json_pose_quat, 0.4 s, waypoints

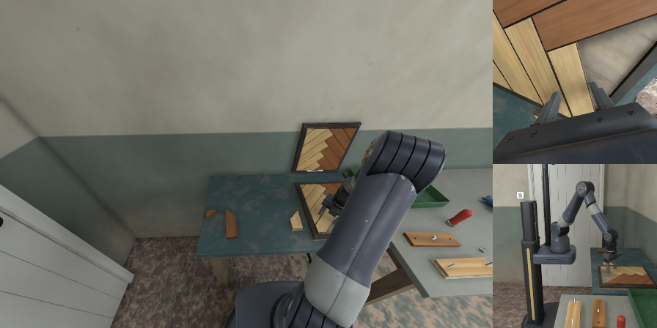R 421 -247 43, 7 7 -100, -70 -70 -10, 60. Base. Camera 25 149 733, 75 -3 -66, -4 -100 0
{"arm": {"position": [0.421, -0.247, 0.043], "rotation": [0.046, -0.923, 0.383, -0.019], "gripper": 0.060}, "base": [0.000, 0.000, 0.000]}

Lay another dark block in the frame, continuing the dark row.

{"arm": {"position": [0.422, -0.217, 0.073], "rotation": [0.039, -0.923, 0.383, -0.018], "gripper": 0.063}}
